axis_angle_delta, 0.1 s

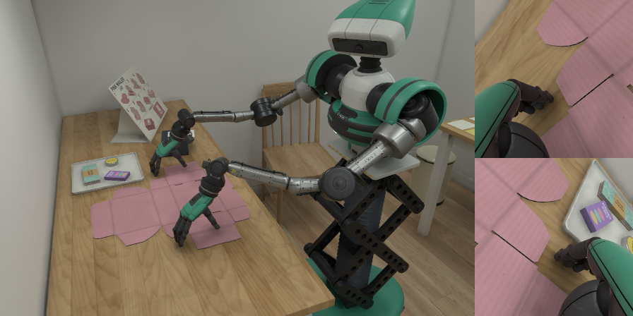R 645 -341 869, -12 -13 -98, 99 -2 -12, 96, tips 15 -12 123, 21 106 124, 3 107 125, -13 107 122, -28 104 102. L 645 79 870, -11 13 -99, -99 0 11, 96, tips 15 12 123, 21 -106 124, 2 -107 125, -13 -107 122, -28 -104 102. Base. Camera 834 971 1605, -30 -83 -47, -94 35 -2

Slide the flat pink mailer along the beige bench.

right position: -1.0 0.9 -0.3; rotation: 0.18 0.98 0.08 1.6; thumb: 0.0 0.0 0.0; index: 0.0 0.0 0.0; middle: 0.2 -0.1 0.1; ring: 0.0 0.0 0.0; little: 0.0 0.0 0.0
left position: -0.9 -0.9 -0.1; rotation: -0.13 0.99 -0.03 1.3; index: 0.0 0.0 0.0; middle: 0.3 0.0 0.1
base: 0.0 0.0 0.0
